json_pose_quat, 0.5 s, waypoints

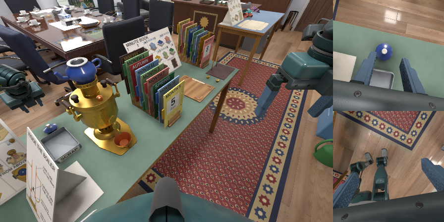R 344 -262 381, 0 0 -100, 1 -100 0, 110. L 578 564 175, 30 37 -88, 77 -63 0, 42. Base. Head 0 45. Camera 111 0 610, 71 0 -70, 0 -100 0
{"right": {"position": [0.344, -0.262, 0.381], "rotation": [0.001, 1.000, 0.003, 0.002], "gripper": 0.110}, "left": {"position": [0.578, 0.564, 0.175], "rotation": [0.107, -0.876, -0.414, -0.224], "gripper": 0.042}, "base": [0.000, 0.000, 0.000], "head": [0.000, 0.780]}

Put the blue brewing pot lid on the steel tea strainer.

{"right": {"position": [0.344, -0.262, 0.339]}, "left": {"position": [0.579, 0.564, 0.133], "rotation": [0.103, -0.878, -0.411, -0.222]}, "head": [0.003, 0.780]}
